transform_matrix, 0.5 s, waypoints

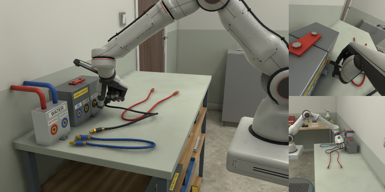R 737 49 37, 27 4 -96, 14 -99 0, 0, tips 25 54 154, 26 78 156, 9 61 96, -14 57 87, -30 56 78. Base. Camera 82 892 442, 45 -83 -32, -88 -47 -2
matrix: 0.954 0.139 0.266 0.737 0.134 -0.990 0.036 0.049 0.268 0.001 -0.963 0.037; gripper: 0.000; thumb: 0.025 0.054 0.154; index: 0.026 0.078 0.156; middle: 0.009 0.061 0.096; ring: -0.014 0.057 0.087; little: -0.030 0.056 0.078
base: 0.000 0.000 0.000

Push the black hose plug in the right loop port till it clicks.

matrix: 0.955 0.140 0.263 0.742 0.135 -0.990 0.036 0.049 0.265 0.001 -0.964 0.041; thumb: 0.028 0.080 0.138; index: 0.032 0.052 0.138; middle: 0.009 0.064 0.090; ring: -0.014 0.059 0.080; little: -0.030 0.058 0.073
